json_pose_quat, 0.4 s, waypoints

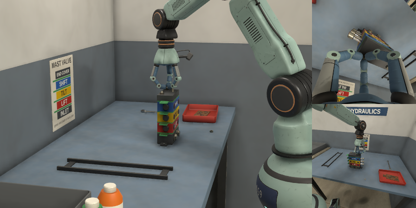R 245 -435 181, -2 4 -100, 40 92 3, 8, tips 0 -12 132, 10 6 132, -11 6 132. Base. Camera 583 1232 505, -17 -96 -22, -98 17 0
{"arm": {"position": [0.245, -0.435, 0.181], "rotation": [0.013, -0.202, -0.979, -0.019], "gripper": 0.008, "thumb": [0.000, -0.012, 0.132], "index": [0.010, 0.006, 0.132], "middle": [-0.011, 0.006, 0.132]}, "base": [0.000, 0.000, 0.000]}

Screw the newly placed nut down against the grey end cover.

{"arm": {"rotation": [0.019, -0.544, -0.839, -0.013], "gripper": 0.000, "thumb": [0.000, -0.010, 0.131], "index": [0.007, 0.004, 0.130], "middle": [-0.008, 0.004, 0.130]}}
